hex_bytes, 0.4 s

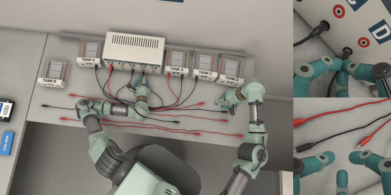R 388 1157 267, -34 94 -6, -60 -17 78, 25, tips 0 -21 147, 17 10 146, -18 11 147. L -24 1202 425, 3 40 92, 23 -89 38, 0, tips 0 5 142, 7 -3 143, -6 -3 143. Base. Camera 1242, 0 97 25, 100 0 0

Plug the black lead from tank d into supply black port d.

8057FD7FD800800800D1F80080080080080080080080080080D83D85D800800800FFF8008DA89B9347528E66C07468ED800800800
